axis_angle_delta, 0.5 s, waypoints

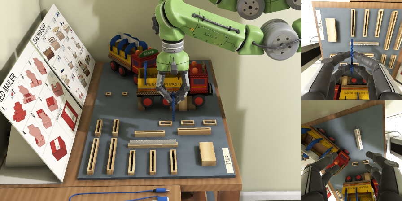R 475 -280 199, 8 0 -100, -97 21 -8, 70, tips 19 -43 147, 18 43 147, -18 43 146, -18 -42 147. L 476 215 167, 0 0 -100, 100 -1 0, 0, tips 19 7 146, 18 -8 146, -18 -7 146, -18 8 145. Base. Camera 513 1531 833, 2 -89 -46, -100 -1 -3

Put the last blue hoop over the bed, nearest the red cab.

right position: 0.0 0.0 0.0; rotation: 0.94 -0.33 0.03 0.1; gripper: 7.0; thumb: 0.0 0.0 0.0; index: 0.0 0.0 0.0; middle: 0.0 0.0 0.0; ring: 0.0 0.0 0.0
left position: -0.8 -18.4 4.5; rotation: -0.67 -0.22 0.71 0.7; thumb: 0.0 -1.4 -0.7; index: 0.0 2.1 -1.1; middle: 0.0 2.1 -1.1; ring: 0.0 -2.1 -1.0
base: 0.0 0.0 0.0
